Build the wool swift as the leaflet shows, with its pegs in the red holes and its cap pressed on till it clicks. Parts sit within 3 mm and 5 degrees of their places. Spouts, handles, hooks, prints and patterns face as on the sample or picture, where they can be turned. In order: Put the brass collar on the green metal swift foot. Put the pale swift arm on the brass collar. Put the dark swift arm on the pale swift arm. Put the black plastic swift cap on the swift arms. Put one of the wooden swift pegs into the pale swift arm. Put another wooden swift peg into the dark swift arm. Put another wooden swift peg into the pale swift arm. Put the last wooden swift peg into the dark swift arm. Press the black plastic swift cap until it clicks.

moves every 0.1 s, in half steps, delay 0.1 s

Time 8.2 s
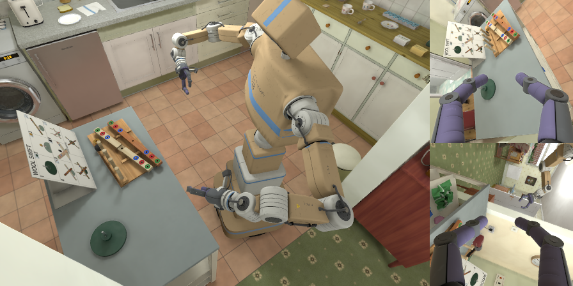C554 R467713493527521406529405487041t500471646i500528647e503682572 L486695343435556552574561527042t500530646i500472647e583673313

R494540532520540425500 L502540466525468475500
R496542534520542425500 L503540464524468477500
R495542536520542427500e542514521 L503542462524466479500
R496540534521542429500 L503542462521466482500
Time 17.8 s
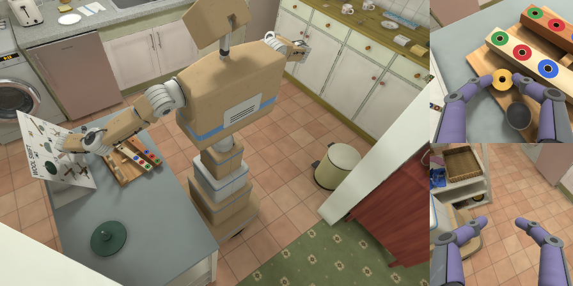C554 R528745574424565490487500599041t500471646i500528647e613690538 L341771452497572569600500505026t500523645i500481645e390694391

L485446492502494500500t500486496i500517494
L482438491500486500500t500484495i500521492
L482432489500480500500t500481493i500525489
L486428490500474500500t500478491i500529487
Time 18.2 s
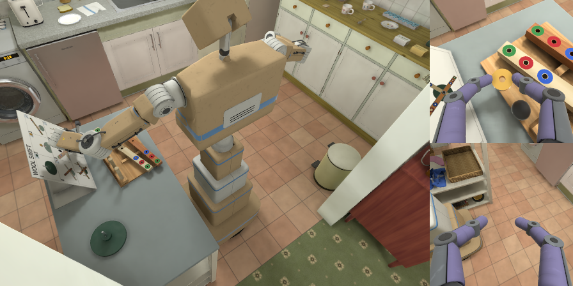C554 R528745574424565490487500599041t500471646i500528647e613690538 L337759450492572568599500513027t500523645i500480645e390690385

L490428491500470500500t500475489i500532484
L493434494502470500500t500473488i500536481
L495442495502474500500t500472487i500538479e513490470
L497456497502482500500
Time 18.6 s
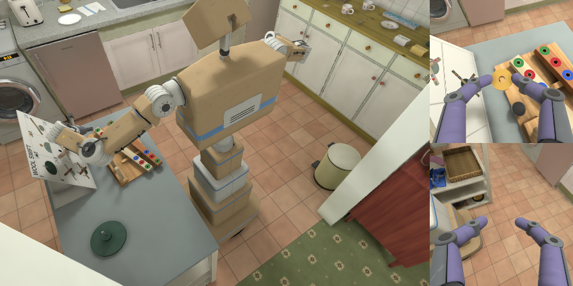C554 R528745574424565490487500599041t500471646i500528647e613690538 L334745449477572565594500533026t500522645i500480645e395688375

L499470498500488500500
L500482498
L502492499500498500500
hold
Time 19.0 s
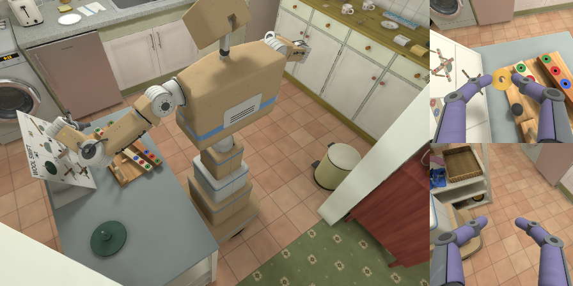C554 R528745574424565490487500599041t500471646i500528647e613690538 L333740448472572563592500540026t500522645i500480645e396686372

L502498499
hold
B500498508
B499494522
B498489538
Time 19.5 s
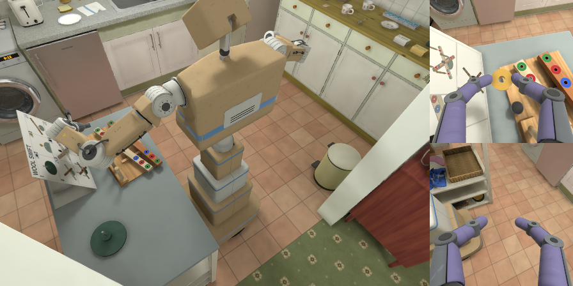C554 R526745575425565489485500599041t500471646i500528647e613690539 L333740446471572563591500542026t500522645i500480645e397686371

B498486551
B498483562
B498481569
B498481570
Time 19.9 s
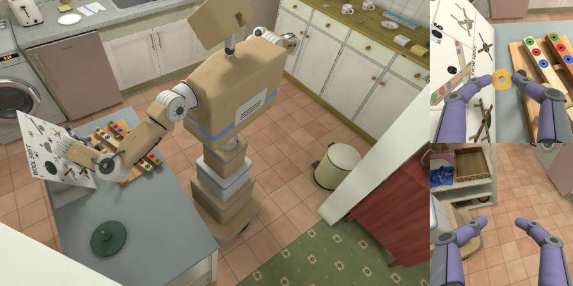C554 R512745579427565477469500595041t500471646i500528647e604690556 L342740420462572557583500556026t500522645i500480645e414687358

B498481569
B498482563
B499485554
B499489541
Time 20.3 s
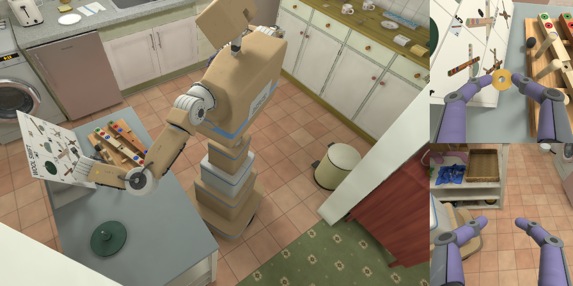C554 R492745581433565463451500587041t500471646i500528647e587690576 L357740392451572549570500571026t500522645i500480645e441687345

B499493526
B499497512
B499499513
B499499527
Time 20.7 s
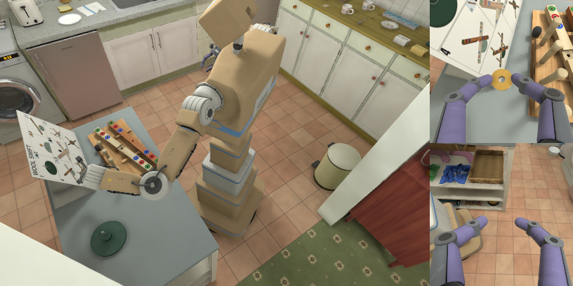C554 R486745580436565458446500584041t500471646i500528647e578690584 L364740383448572545565500576026t500522645i500480645e453687341

B498498545
B497497557
B497497562
B497497561
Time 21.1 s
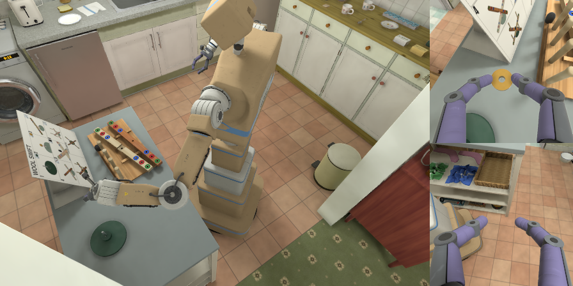C554 R470745574443565450434500575041t500471646i500528647e564690590 L378740361442572537554500584026t500522645i500480645e469686333

B497497552
B498498540
B499499522
hold
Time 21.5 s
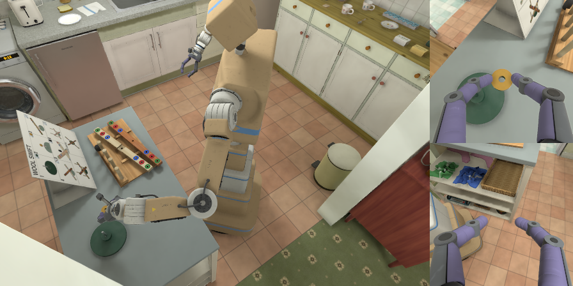C554 R456745565450565442424500565041t500471646i500528647e544690595 L394740341437572529541500591026t500522645i500480645e491687327

hold
hold
hold
L502496499
L497500485500494500500
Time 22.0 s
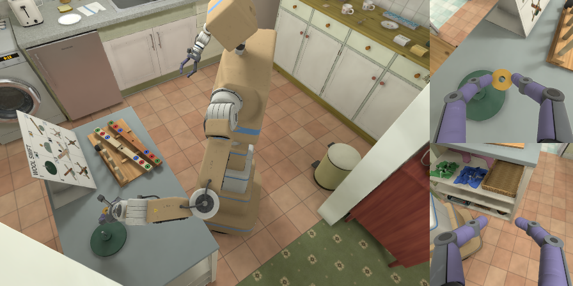C554 R455745565450565442424500565041t500471646i500528647e543690595 L394740341437572529541500591026t500522645i500480645e492687326

L493506469500488502500
L489516454500480502500
L485524443500474502500
L486532447500472500500
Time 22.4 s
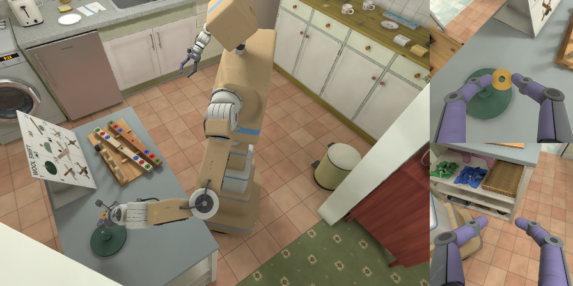C554 R456745565450565442424500565041t500471646i500528647e543690595 L393743335435572523533500594026t500522645i500480645e492688327

L491534461500472500500
L497528479500478500500
L500518490500484502500
hold
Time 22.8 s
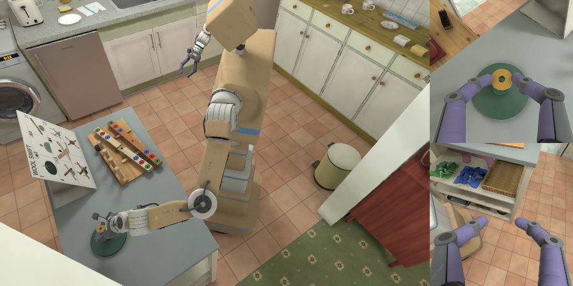C554 R455745565450565442424500565041t500471646i500528647e543690595 L390750326432572511515499599026t500522645i500480645e491692329

L504500501
hold
hold
L500504500498500500500
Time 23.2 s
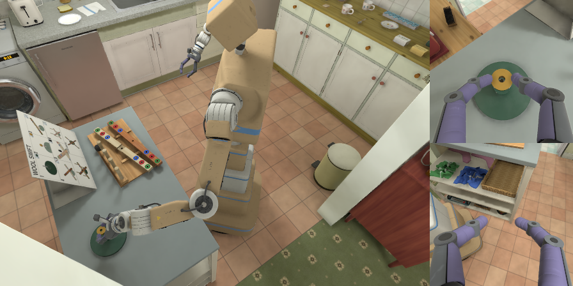C554 R456745565450565442424500565041t500471646i500528647e543690595 L390751326431572508512500599026t500522645i500480645e492693330

L498514500
L500520500
L502520500
L504530501
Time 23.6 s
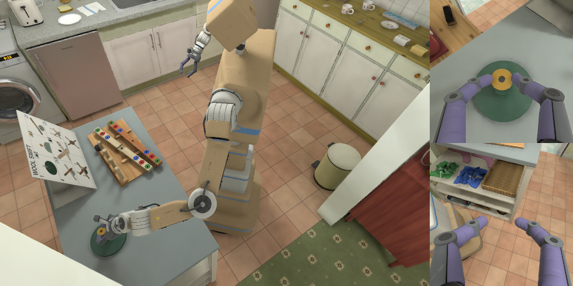C554 R456745565450565442424500565041t500471646i500528647e543690595 L389754325431572508512500599026t500522645i500480645e491695331

L502538500
L502540500
L502534500
L502518500
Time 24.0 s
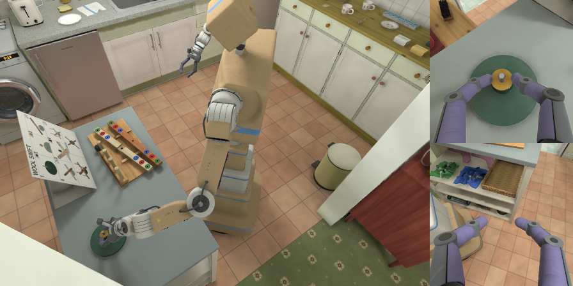C554 R456745565450565442424500565041t500471646i500528647e543690595 L389762325431572508512500599026t500522645i500480645e489698333

L504504501
hold
hold
Lt500479491i500530486
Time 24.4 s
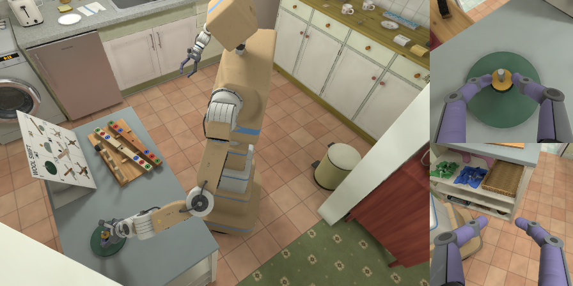C554 R456745565450565442424500565041t500471646i500528647e543690595 L389765325431572508512500599026t500522645i500480645e489699334

Lt500493498i500511497
Lt500501500i500499500
Lt500503500i500497500
Lt500504500i500496500
hold
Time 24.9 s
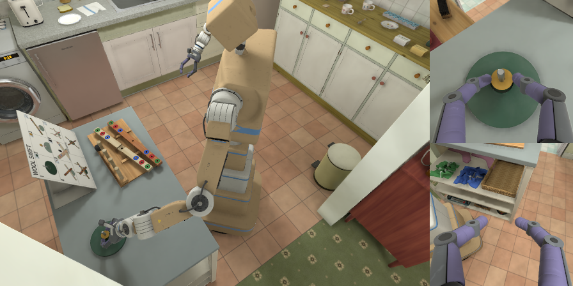C554 R456745565450565442424500565041t500471646i500528647e543690595 L389765326431572508512500599031t500525645i500477646e489699334

Lt500501500
Lt500501500i500497500
L504494501i500497501
L508480500t500502501
L516462500t500501501i500500501
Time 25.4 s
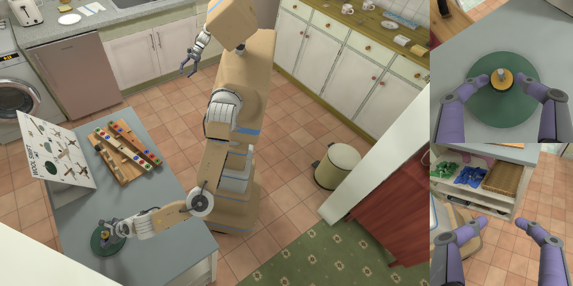C554 R456745565450565442424500565041t500471646i500528647e543690595 L389765326431572508512500599038t500528645i500473646e489699334

L530444505501506502500t500496499i500507498e534468471
L542430512501514502500t500499500i500501500e545460468
L553430529501518502500t500493499i500509498
L555440544501518502500t500501501i500498501
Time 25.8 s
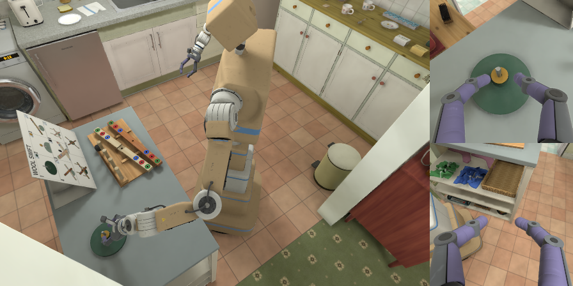C554 R456745565450565442424500565041t500471646i500528647e543690595 L395754327431571511516500599034t500526645i500476646e497694329

L558454566501520502500
L556468582501520502500i500495501
L550482592501520502500t500501500
L538490598501520502500
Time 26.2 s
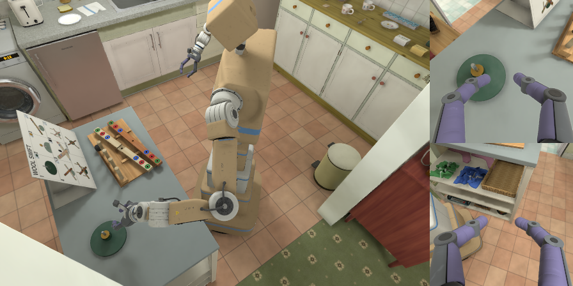C554 R456745565450565442424500565041t500471646i500528647e543690595 L407745340432570521530501596035t500527646i500475646e509693328

L529498602501520502500e515514508
L521504602501518502500e501512506
L512508604502518500500
L505508606502516500500
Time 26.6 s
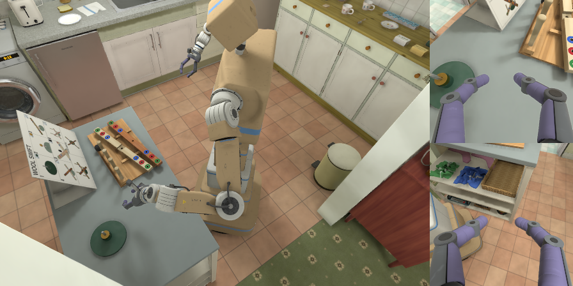C554 R456745565450565442424500565041t500471646i500528647e543690595 L413744361434569530542501591037t500527646i500474646e513696329

L495510606502516500500
L487512604502514500500
L479514602502512500500
L472514600500512500500
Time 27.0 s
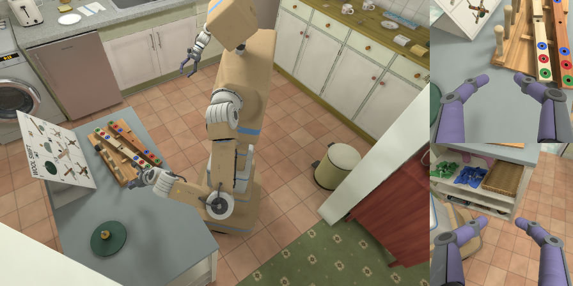C554 R456745565450565442424500565041t500471646i500528647e543690595 L412747384438569537552501586037t500527646i500474646e504701333

L466512597500510498500
L460512595500510498500
L456512590
L449514591498506500500
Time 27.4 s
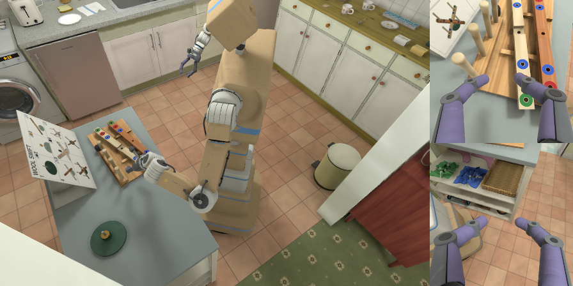C554 R455745565450565442424500565041t500471646i500528647e543690595 L405751406441570542558500581037t500527646i500474646e490710343

L444514587499504498500
L441514582499502498500
L439516574499500498500
L444518562499498498500
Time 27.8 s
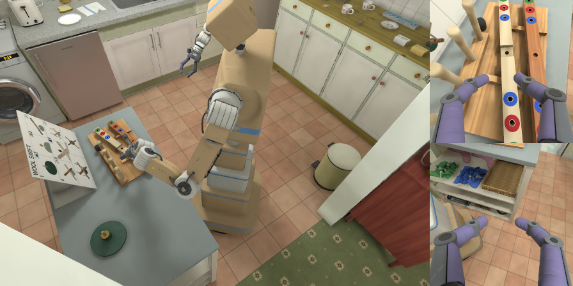C554 R456745565450565442424500565041t500471646i500528647e543690595 L393754425444571542561500580037t500527646i500474646e475716360

L457518543
L473516524500496500500
L488510507
hold
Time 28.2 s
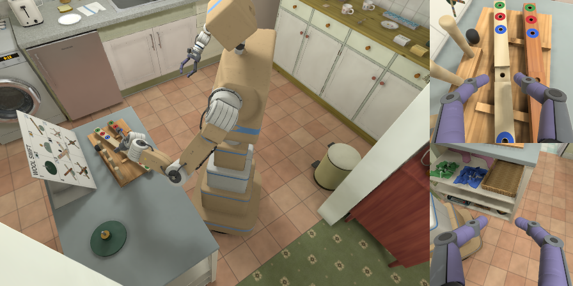C554 R456745566450565442424500565041t500471646i500528647e543690595 L383759436444572541560500580037t500527646i500474646e467717372

L501498496
L501498496500500500500
hold
hold
hold
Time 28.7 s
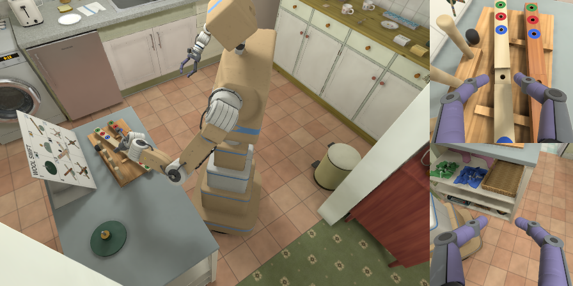C554 R456745565450564442424500565041t500471646i500528647e543690595 L382759436444572541559500581037t500527646i500474646e467717373

hold
L501498496
L501498494
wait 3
L500514502
L497530505502502500500
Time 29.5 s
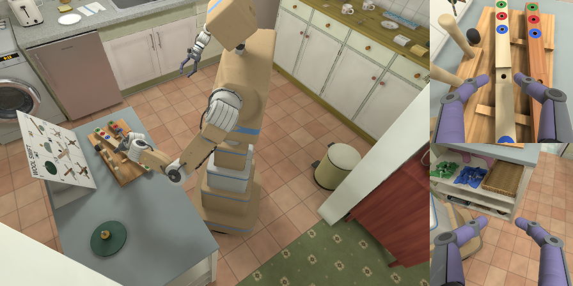C554 R456745565450564442424500565041t500471646i500528647e543690595 L382759435444572541559500581037t500527646i500474646e467717373

L494536509
L494532507
L495528505
L495524503
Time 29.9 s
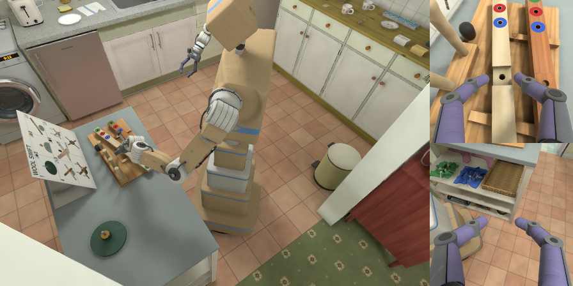C554 R456745565450564442424500565041t500471646i500528647e543690595 L381767437445572542560500580037t500527646i500474646e467718375

L498514501
hold
hold
Lt500495500i500505500
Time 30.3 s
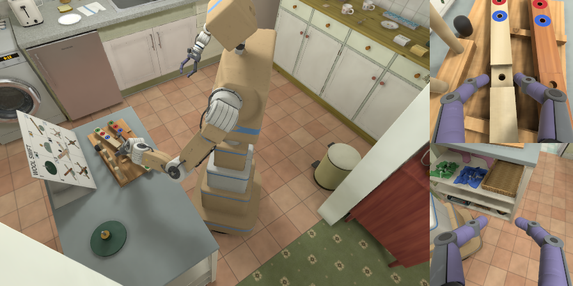C554 R456745565450564442424500565041t500471646i500528647e543690595 L380770438444572542560500580037t500527646i500474646e467718377

hold
Lt500495500
Lt500501500i500505500
Lt500489496i500515495
Lt500478491i500531486
L502494499t500469485i500540477
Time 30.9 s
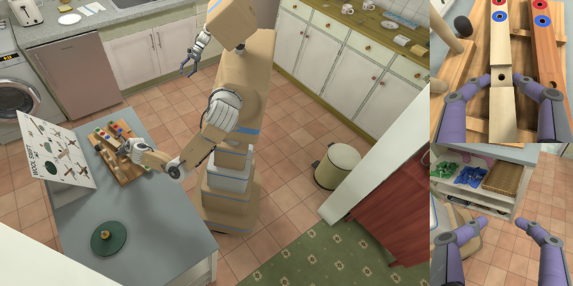C554 R456745565450564442424500565041t500471646i500528647e543690595 L380770438444572542560500580028t500523646i500479647e467718377

L503480497
L508466492500502500500i500540477
L523458481500508500500
L541454467500512500500i500541477e511490453
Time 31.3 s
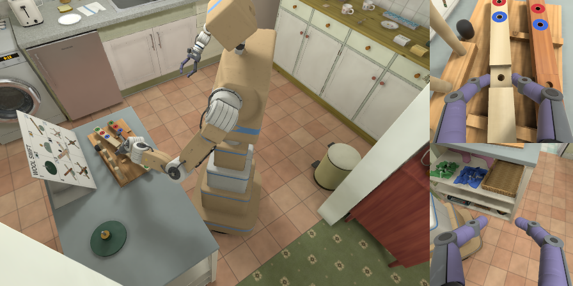C554 R456745565450564442424500565041t500471646i500528647e543690595 L380768438444572542560500580025t500521645i500479646e467718376

L557450450500514500500e520488435
L566448438500516500500e528484427
L566454430500514500500e531478423
L566454423502512499500
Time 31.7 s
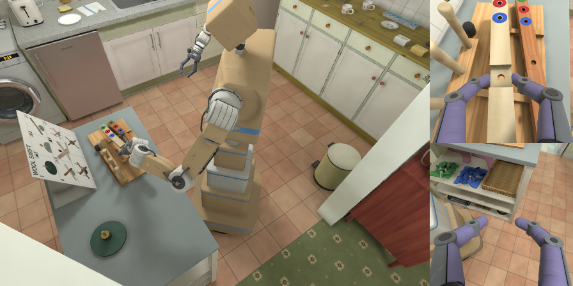C554 R456745565450564442424500565041t500471646i500528647e543690595 L391757429448572547567500574025t500521645i500479646e472716363

L562458420502510499500
L558458415500508498500
L552460412500506498500
L545462408
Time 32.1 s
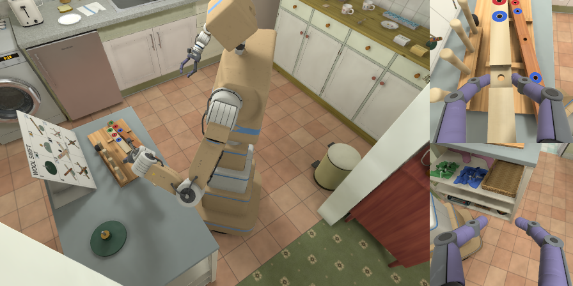C554 R456745565450564442424500565041t500471646i500528647e543690595 L403749414451571550572500569025t500521645i500479646e481708345

L540462405
L532464403500498500500
L522468400500496500500
L515472397500492500500
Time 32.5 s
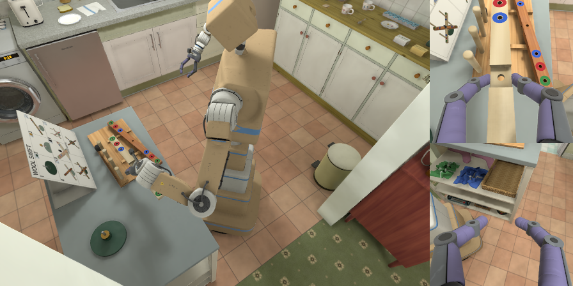C554 R456745565450564442424500565041t500471646i500528647e543690595 L412741392452572551573500569025t500520645i500479646e493697331

L505474394500490500500
L495478394500486500500
L485482391498484500500
L478488396498482500500
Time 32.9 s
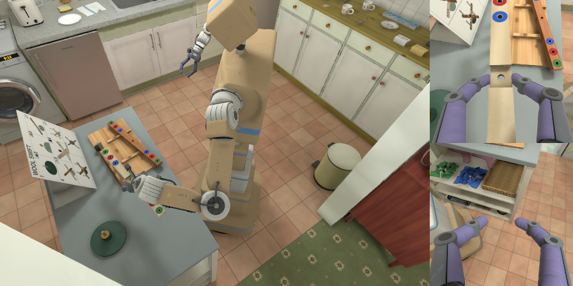C554 R456745565450564442424500565041t500471646i500528647e543690595 L413736370449571548568499574025t500520645i500479646e501691327

L468494395500478500500
L462502402500476500500
L455508407498474501500
L451516412498472501500
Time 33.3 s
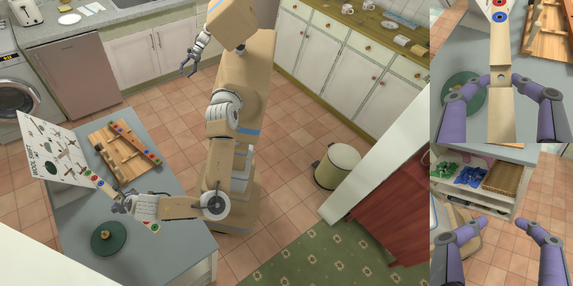C554 R456745565450565442424500565041t500471646i500528647e543690595 L406735348443572540556499583025t500520645i500479646e499687325

L448526419498468500500
L450538428498466500500
L457548446498468501500
L470550464500472502500
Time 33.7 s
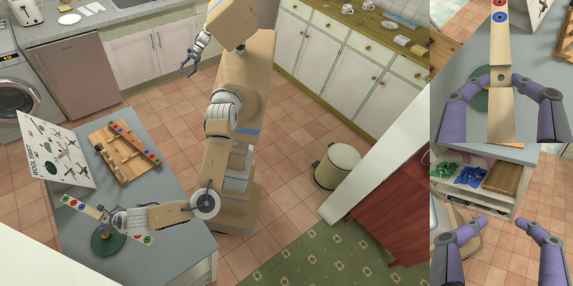C554 R456745565450565442424500565041t500471646i500528647e543690595 L396740332437572529540499592025t500520645i500479646e492685326

L482542479500478500500
L490532489498484500500
L497518497498490501500
hold
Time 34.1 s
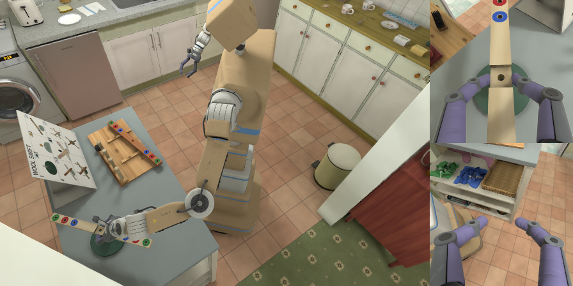C554 R455745565450565442424500565041t500471646i500528647e543690595 L390751325433572517523499597025t500520645i500479646e489691329

hold
hold
hold
hold
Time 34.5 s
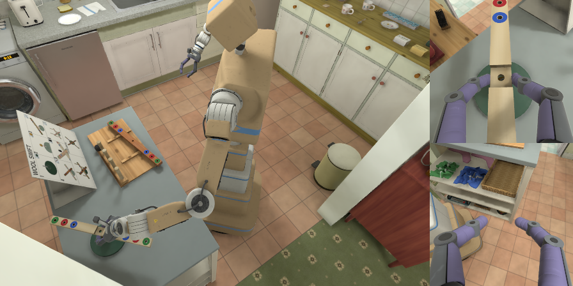C554 R456745565450565442424500565041t500471646i500528647e543690595 L389753325432572514520500598025t500520645i500479646e489692329

L503494503
L505494503
hold
hold
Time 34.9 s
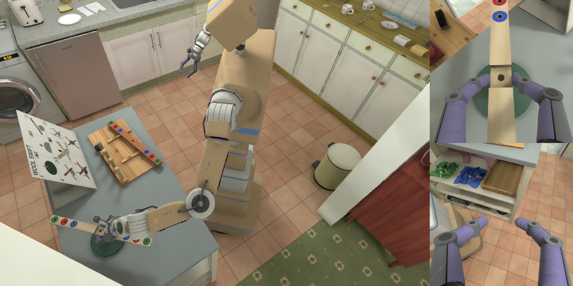C554 R455745565450565442424500565041t500471646i500528647e543690595 L390752325432572514520500598025t500520645i500479646e490692329

hold
L501504502
L501512504500498502500
L501516502
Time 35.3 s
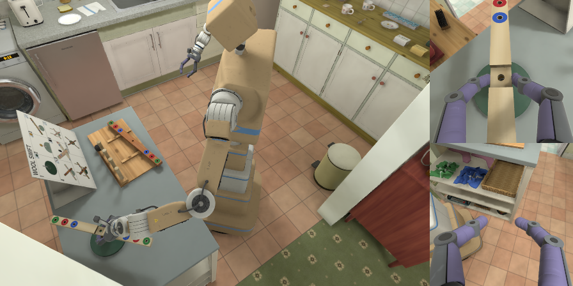C554 R456745565450565442424500565041t500471646i500528647e543690595 L390753325432572514520500598025t500520645i500479646e490692330

L502516500
L502522500
L504528501
L504530501
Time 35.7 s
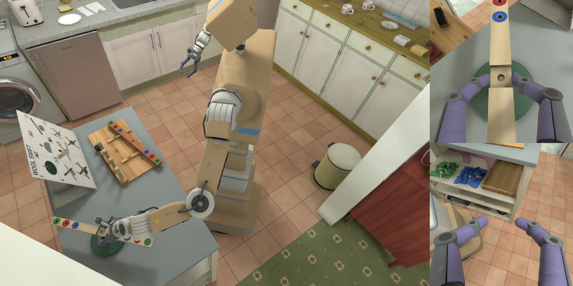C554 R456745565450565442424500565041t500471646i500528647e543690595 L390758325431571514520500598025t500520645i500479646e489695331

L502524500
L502514500
hold
hold
